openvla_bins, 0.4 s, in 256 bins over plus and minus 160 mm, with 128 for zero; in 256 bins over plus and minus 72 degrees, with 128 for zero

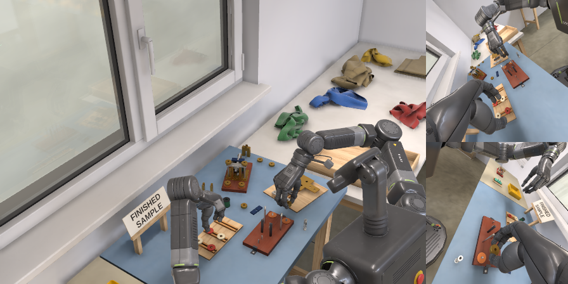R 259 208 1607, 4 84 54, -80 35 -49, 16, tips 16 31 124, 24 62 125, 6 62 125, -10 42 56, -22 41 51. L -1 245 1418, 4 84 54, -55 47 -69, 39, tips 15 -20 125, 24 -74 125, 7 -74 126, -10 -40 66, -22 -39 59. Base. Camera 1167, -4 -84 -54

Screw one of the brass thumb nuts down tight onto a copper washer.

129 158 152 128 128 128 4 128 128 128 128 128 128 128 128 128 128 128 128 128 128 128 128 128 128 128 128 128 104 128 128 128 128 128 128 128 128 128 128 128 128 128 128 128 128 128 128
